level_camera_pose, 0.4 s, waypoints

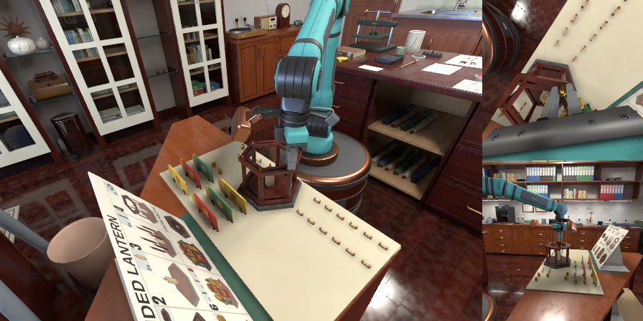R 111 385 515, 0 100 1, -1 1 -100, 15. Base. Camera 546, -3 58 81, 100 5 0
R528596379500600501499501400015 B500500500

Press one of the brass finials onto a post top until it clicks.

R528599379500600501499501400000
